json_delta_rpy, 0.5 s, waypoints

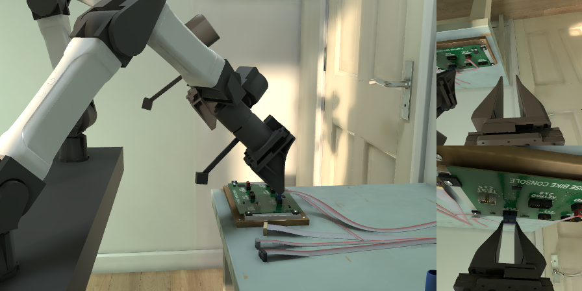R 494 48 51, 71 3 -70, -2 100 2, 21. L 381 265 143, 61 -2 -79, 3 100 -1, 23. Camera 286 -923 348, 9 97 -21, 100 -9 0

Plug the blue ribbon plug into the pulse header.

{"right": {"position": {"x": 0.2, "y": -0.1, "z": -5.3}, "rotation": {"roll": -0.1, "pitch": -0.2, "yaw": -0.1}, "grip": 0.15}, "left": {"position": {"x": -0.2, "y": -0.1, "z": 0.1}, "rotation": {"roll": 0.0, "pitch": -0.1, "yaw": -0.3}, "grip": 0.30}}
